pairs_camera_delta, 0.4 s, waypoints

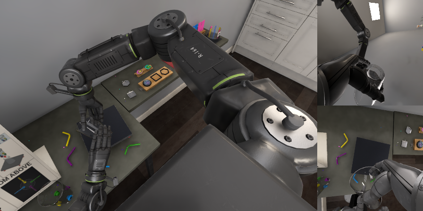R -254 70 565, 2 99 10, 0 -10 100, 66, tips 13 -2 105, 17 78 105, 3 76 105, -10 72 102, -22 71 93. L -200 112 563, -24 -72 65, -46 67 58, 81, tips 13 8 104, 18 -88 105, 3 -87 105, -10 -88 102, -23 -86 87. Base. Head -41 54. Camera 701, 0 -58 -81

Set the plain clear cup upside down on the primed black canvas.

R: position x=+0 y=+0 z=+0 grip=-15 thumb thumb_x=-1 thumb_y=+6 thumb_z=+1 index index_x=+0 index_y=-1 index_z=+0 middle middle_x=+0 middle_y=-5 middle_z=+0 ring ring_x=+0 ring_y=+0 ring_z=+0 little little_x=+0 little_y=+4 little_z=-1 | L: position x=-1 y=-2 z=+3 rotation rx=-0.1 ry=+0.0 rz=+0.0 grip=-5 thumb thumb_x=+0 thumb_y=-6 thumb_z=+1 index index_x=+0 index_y=+5 index_z=+1 middle middle_x=+0 middle_y=+3 middle_z=+0 ring ring_x=+0 ring_y=+4 ring_z=+0 little little_x=+0 little_y=+4 little_z=+1 | base forward=+0 left=+0 turn_left=+0.0 | head pan=+0.1 tilt=-0.1
